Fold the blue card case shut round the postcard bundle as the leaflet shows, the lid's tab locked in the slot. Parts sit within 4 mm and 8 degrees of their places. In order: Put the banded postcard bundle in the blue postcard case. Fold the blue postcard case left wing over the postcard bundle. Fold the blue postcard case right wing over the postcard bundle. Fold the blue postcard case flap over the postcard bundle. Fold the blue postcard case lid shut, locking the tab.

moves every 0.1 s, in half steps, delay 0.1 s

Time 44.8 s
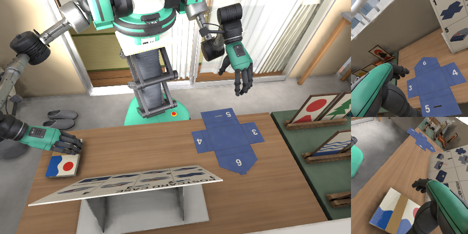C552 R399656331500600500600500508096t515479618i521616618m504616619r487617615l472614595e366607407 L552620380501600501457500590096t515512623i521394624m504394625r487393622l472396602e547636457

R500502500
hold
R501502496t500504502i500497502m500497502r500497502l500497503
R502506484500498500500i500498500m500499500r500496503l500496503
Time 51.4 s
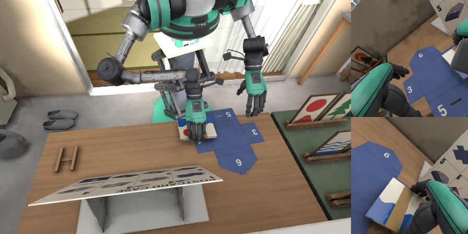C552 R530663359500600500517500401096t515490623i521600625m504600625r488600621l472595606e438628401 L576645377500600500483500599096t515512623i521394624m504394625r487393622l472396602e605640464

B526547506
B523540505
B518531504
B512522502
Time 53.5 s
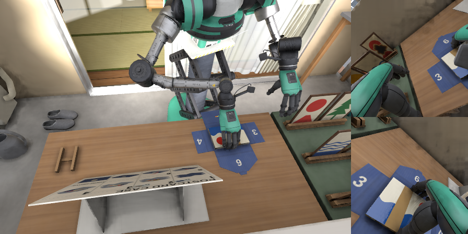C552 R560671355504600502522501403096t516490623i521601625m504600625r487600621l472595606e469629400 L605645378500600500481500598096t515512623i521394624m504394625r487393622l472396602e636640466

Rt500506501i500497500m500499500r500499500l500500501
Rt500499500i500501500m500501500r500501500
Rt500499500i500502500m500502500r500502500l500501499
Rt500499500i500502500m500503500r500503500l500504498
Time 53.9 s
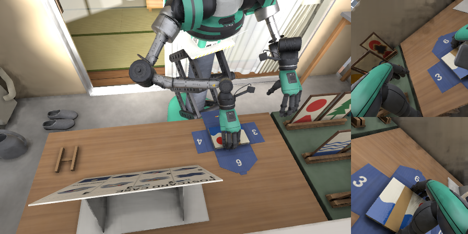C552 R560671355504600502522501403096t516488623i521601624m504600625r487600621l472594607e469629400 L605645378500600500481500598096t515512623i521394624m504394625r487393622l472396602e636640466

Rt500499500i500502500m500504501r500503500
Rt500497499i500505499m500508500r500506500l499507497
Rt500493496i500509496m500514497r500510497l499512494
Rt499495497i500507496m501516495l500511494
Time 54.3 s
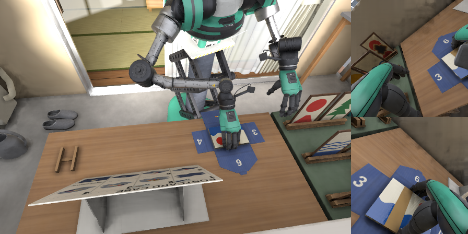C552 R560671356504600502522501403096t516485622i521607624m504603625r487606621l472598606e469629400 L605645378500600500481500598096t515512623i521394624m504394625r487393622l472396602e636640466

Rt499497498i500507497m501513495r501505497
Rt500500499l500504497
R500502502t501501500m500498500l500504497
Ri500501499m500495502l499503497
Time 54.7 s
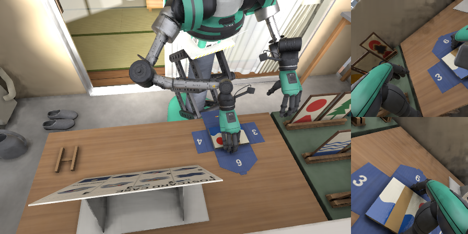C552 R560672355504600503522502403096t515481620i521612621m504618620r487613618l473607601e470630400 L605645377500600500481500598096t515512623i521394624m504394625r487393622l472396602e636640466

Rm500494502
Ri500498500
Rt499500500l499504498
R500502500m499497501
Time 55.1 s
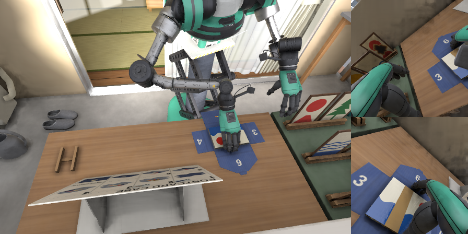C552 R560671355504600503522502403096t516482620i521613621m504614621r488613618l472607600e469629400 L605645378500600500481500598096t515512623i521394624m504394625r487393622l472396602e636640466

R500492500
R500478500m499497501l500500499
R500458500m500500501
R500448500m500501500
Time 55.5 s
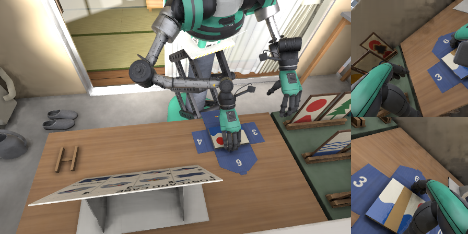C552 R560668356504600503523502403096t515482620i521612621m503611622r488613618l472610598e470628399 L605645378500600500481500598096t515512623i521394624m504394625r487393622l472396602e636640466

R500464500l500500501
R500488500
hold
hold
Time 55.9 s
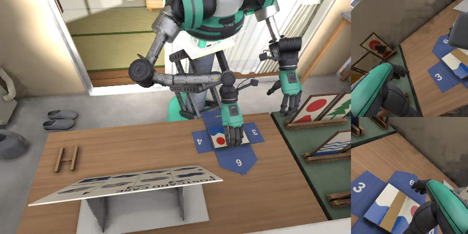C552 R560662356504600503523502403096t515482620i521612621m504612622r488613618l472610598e470627398 L605645378500600500481500598096t515512623i521394624m504394625r487393622l472396602e636640466

hold
Ri499499501m500493501r500498501l500501499
Rt500502502i498497502m500469498r499482502l500495503
Rt500504503i496495503m501444479r500443489l502465508
Rt500505503i495494502m502442459r502433464l506436488
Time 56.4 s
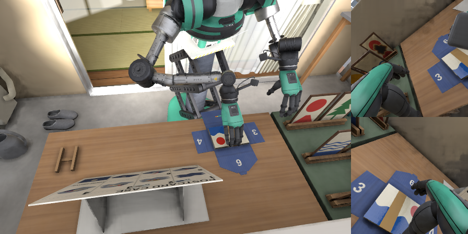C552 R560662356504600503523502403096t515483621i519610622m504581619r487590620l472600605e470627398 L605645378500600500481500598096t515512623i521394624m504394625r487393622l472396602e636640466

Rm502463459r503449449l506439463
Rr502480459l504465454
Rl501493472
Rm501499494l501499491
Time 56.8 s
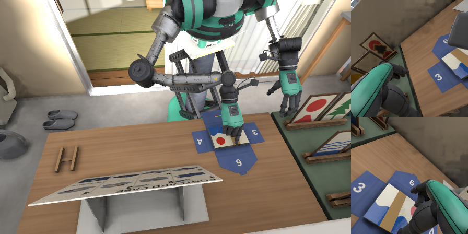C552 R560662356504600503523502403071t515487623i515601625m506544579r490540570l478539567e470627398 L605645378500600500481500598096t515512623i521394624m504394625r487393622l472396602e636640466

Rr501500498l501500498
Rl501500498
hold
Rr500501499l500500498
Rl500500498 Lm500501500
Li498500500m500515500r500508501l500501501
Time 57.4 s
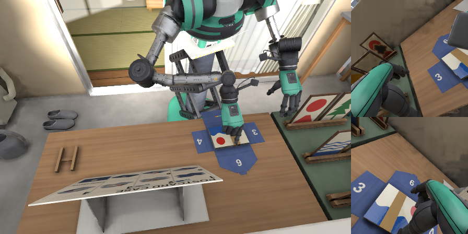C552 R560662356504600503523502403070t515487623i515601625m507544574r491540567l479539561e470627398 L605645378500600500481500598096t515512623i521394624m504394625r487393622l472396602e636640466

Li496500500m500547485r500538496l502520507
Li495500500m501556465r502563471l505552499
Li496500500m502544453r502555450l507563472
Lm502519463r502529450l505544452
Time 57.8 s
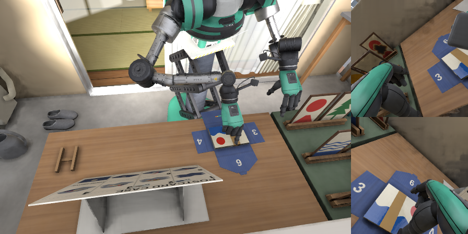C552 R560662356504600503523502403070t515487623i515601625m507544574r490540566l479539560e470627398 L605645378500600500481500598081t515512623i518394624m504437612r487431617l473418609e636640466

Lr501506474l502515459
Lm501501494l500500480
Lr501500498
Lm500500499l501500498
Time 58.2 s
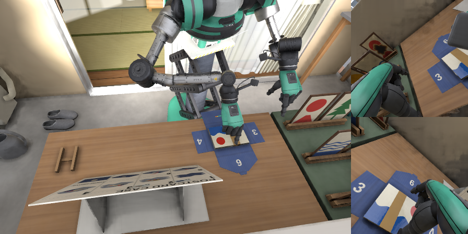C552 R560662356504600503523502403070t515487623i515601625m507544574r490540566l479539560e470627398 L605645378500600500481500598072t515512623i515395624m506456575r490460570l478461562e636640466

Lr500500498
Lr500500498
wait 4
R490502500500476500500t500508501i500498500 Lt500497501i500508502
R482504500500454502500t500514501i500492500 Lt500491502i500514502
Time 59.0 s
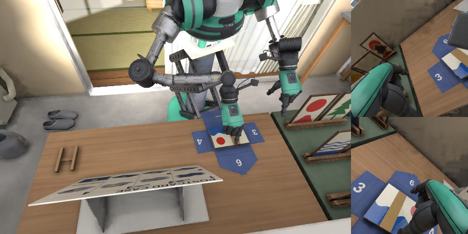C552 R560662356504600503524502403070t515487623i515601625m507544574r490540566l479539560e468626399 L605645378500600500481500598072t515512623i515395624m506456574r490460567l479461560e636640466

R475504501500444502500t500515500i500490500 Lt500489501i500516498
R475504503500442500500t500513495 L496504499500498500500t500489500i500512494
R475504503500442500500t500512489i500492491 L486516499502486498500t500491498i500510487
R475504503500442502500t500512484i500489484 L474532497507474497500t500491493i501510485e483498482
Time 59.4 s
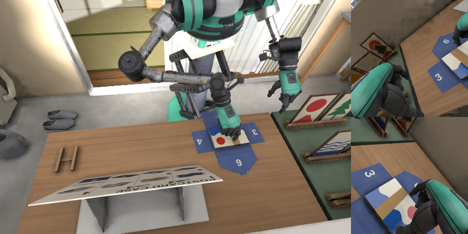C552 R556662356501600503557502418049t516504623i515591626m507544574r490540566l479539560e460619401 L605645377500600500481500598052t515501625i516413623m506456574r490460567l479461560e636640466

R475504501500442502500t500505491i501489483 L464546494509464498500t500488486i499503492e487488473
R476506499500442500500t500504492i500497492 L462554494509456496500t500489484i500503494e485480464
R477506501502442500500t500501499i500501501 L464560494511452496500t500490496i500504497m500500499r500500499l500500499e480478461
R475506503502444500500t500505498i500499502m500500499r500500499l500500499 L466562495511452496500t500502502i501502497m500501500l500499500e465486462
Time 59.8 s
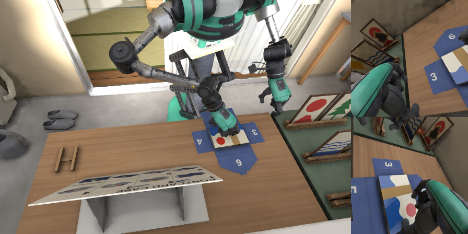C552 R550663356498600502588503453032t516515609i516579609m507544574r490540566l479539560e453610402 L597655377501600507453495588032t516486610i516421609m506456574r490460567l479461560e632637458

R469510502500448500500t500501499i501498497m499500500r499500500l501500500 L472566496511454496500t500500498i500499500l500500501
R465516503500458500500t500502500i500497499m500500499 L478566497509454496500t500495495i500504499m500500499r500499499l500500499
R467528503500476502500t500504499i500495498m500500497r500500498l500501498 L486562497509458496500t500500496i500499500m500499500r500499500l500501500
R475538503500490502500t500499500i500501499m500500501r500500501l499500500 L494554499507466495500t499501500i500501499e467496483
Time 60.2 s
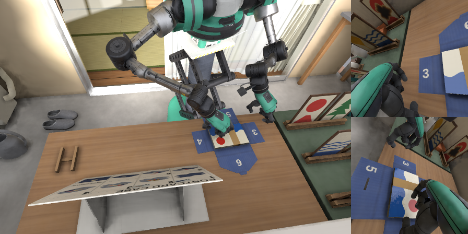C552 R543665357497600501599503485029t516517608i516577609m506544574r490540566l479539560e451607403 L592669376500599515426490566027t516483609i516424607m506457574r490460565l479461559e620638453

R485538503t500500499i500500499m500500501r501500500l500500499 L498542500505480497500t500502498i499497500m500500501r500500501l500500501e490492488
R496530501t500498499i500502499r500500501l500500501 L500528498i500499500e501494494
R500522502t500498499i500501499l501500501 L500520500e504500501
R500516500 L500514500
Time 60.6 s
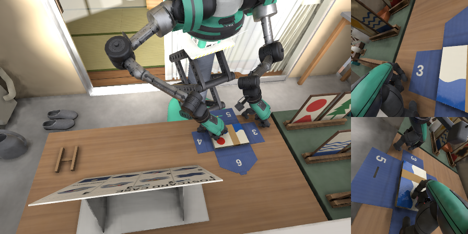C552 R541671357497600500599503487028t516517607i516576607m506544574r490540566l478539559e451608404 L591677376500598518418490556030t516484607i516423607m506456574r490459566l479461560e619637452

Rt500499500i500503501 L500510502i500499501
R498512502
Ri499503503
Ri499504503 L500508500502500502500i499499503
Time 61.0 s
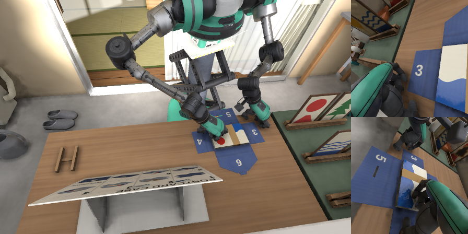C552 R541672357497600500599503487029t516516607i517576605m506544574r490540566l479539560e451609404 L591677376500599517418491556029t516484607i516423606m506456574r490460566l478461560e619637452

hold
Ri499504504 L498508502
Ri499504504 L492504500i499498503
Ri499505504 L486500499e498490491
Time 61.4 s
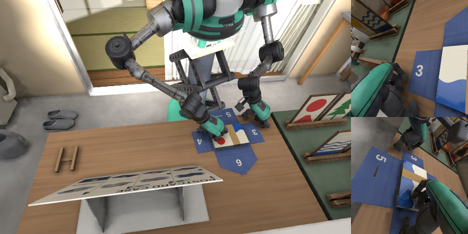C552 R541672357497600500599502487029t516516607i516576606m506544574r490540566l479539560e451608404 L591677376500599516418490556029t516484607i516423607m506456574r490460566l478461560e619637452

R498512502502500502500 L484502497e501486488
Ri499506504 L489502496e503486488
L494498499e506488491
Ri499506504 L498494500i500501500e509488494
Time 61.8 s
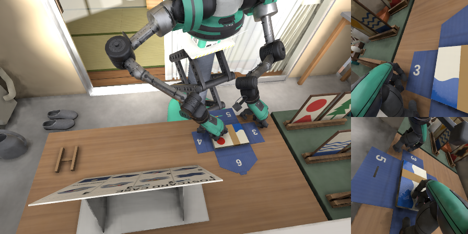C552 R541672357498600500599502487029t516516607i516577607m506544574r490540566l479539560e450608404 L589676376500599517418490556030t516484607i515420609m506456574r490460566l478461560e620634449

L506496499i500502499e515488497
Ri499507504 L514502501i500502498e518492500
Ri498507504 L512508501i500501498e512496501
L504512499
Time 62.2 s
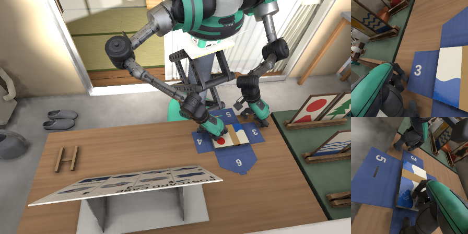C552 R541672357498600500599502487029t516516607i516577607m506544574r490540566l479539560e450608404 L590675376499599517418489556030t516484607i516422609m506456574r490460566l478461560e622633449

R500514500 L493510496
Ri498508504 L486506497
L490500498
L497496497500500502500
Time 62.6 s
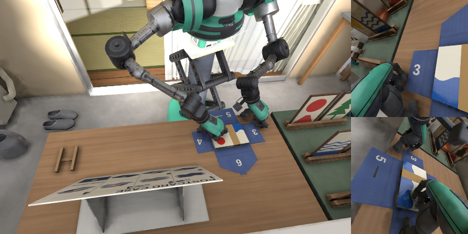C552 R541671357498600500599502487029t516516607i516577607m506544574r490540566l479539560e450608404 L589676376499598517418489556030t516484607i516421608m506456574r490460566l478461560e621633449

Ri498509504 L500492498497500512500
L502488498495500523500i500502500
L504486499495500532500
Ri498510504 L504486499495502532500i500503500e537504520
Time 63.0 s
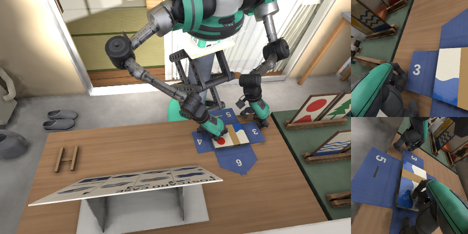C552 R541671357498600500599502487029t516516607i516577607m506544574r490540566l479539560e450608404 L589674376491598515419484556030t516484607i516421608m506456574r490460566l478461560e623634451

L504488499493502531500e543494517
L502488498494500529500e539492517
L500492498498500518500e523494509
Ri498511504 L500498500501500506500i500502499
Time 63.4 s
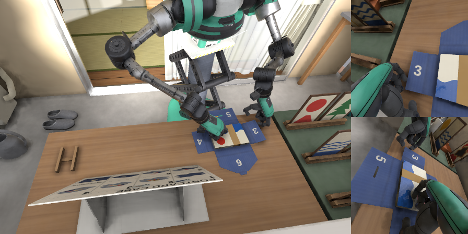C552 R541671357498600500599502487029t516516607i516577607m506544574r490540566l479539560e450608404 L589670376467594511425467558029t516484607i516422608m506456574r490460566l478461560e632633455

hold
L500504498
L500506498500500500500
Ri498511503 L500504498
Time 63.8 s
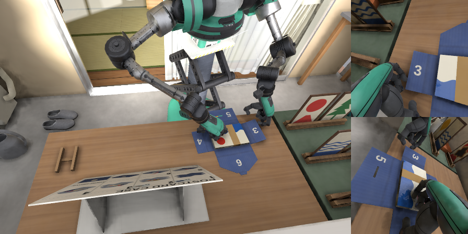C552 R541671357498600500599502487029t516516607i516577607m506544574r490540566l479539560e450608404 L589670376466593511426466558029t516484607i516423607m506456574r490460566l478461560e632633455

Ri498512503 L497496497
L493486496i500501500e504484489
L489480496e507478485
L487480495i500501500e505476485
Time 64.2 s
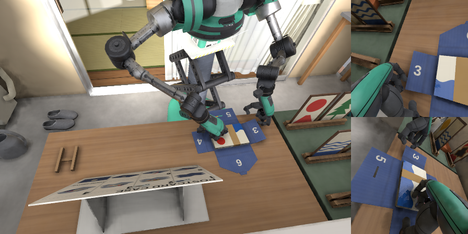C552 R541671357498600500599502487030t516516607i516579607m506544574r490540566l479539560e450608404 L587668376466593511426466558029t516484607i516423607m506456574r490460566l478461560e633631453

Ri498509504 L482482496e504474482
Ri498508504 L480484496e504470480
L477486493i500501500e501470478
Ri499506503 L471490494e495470476
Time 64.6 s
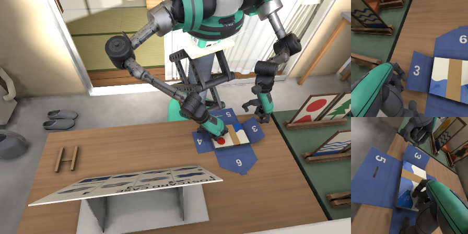C552 R541671357498600500599502487031t516516607i516581608m506544574r490540566l479539560e450608404 L584664375466594511426466558029t516484607i516422607m506456574r490460566l478461560e634627450

Ri499506503 L464496494502504490500e481476473
Ri499505503 L462500498502510480500e468480469
R498516502 L464506498499516475500i500499500e467484472
Ri499504503 L466512497497524475500
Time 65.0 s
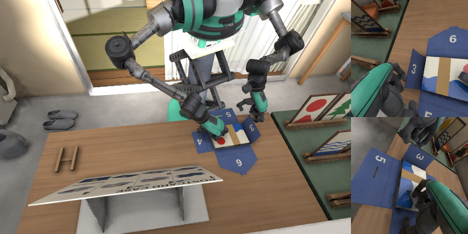C552 R541671357498600500599502487031t516516607i516581608m506544574r490540566l479539560e450608404 L577662374476596513426473561029t516484607i516423607m506456574r490460566l478461560e628621443

L472516496497532475500
Ri499503503 L476516499497538477500
Ri499502503 L482516500496546483500
L485516501496554491500
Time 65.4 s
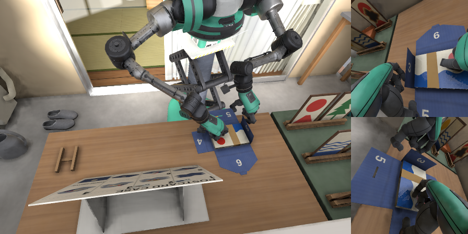C552 R541671357498600500599502487031t516516607i516580608m506544574r490540566l479539560e450608404 L572664374494599514436486576030t516484607i516422607m506456574r490460566l478461560e625619441

Ri499502503 L494518501496558501500e541494517
Ri499501503 L500520502496558507500i500501501e552496525
L506520501498558510500e553500530
L510520500500560510500e551500529
